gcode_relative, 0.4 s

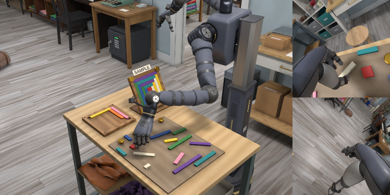R 438 54 341, 0 0 -100, 100 0 0, 96, tips 15 -12 123, 21 106 124, 4 106 125, -13 107 122, -28 104 102. L 10 790 64, 1 0 -100, 24 -97 0, 19, tips 15 -23 124, 15 -71 125, 6 -44 74, -10 -40 66, -21 -39 59. Base. Camera -774 1639 992, 57 -65 -51, -76 -65 -2

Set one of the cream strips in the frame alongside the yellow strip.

T2 G91 G1 X-18.2 Y0.2 Z-24.6 A0.2 B0.4 C14.2 S18.9
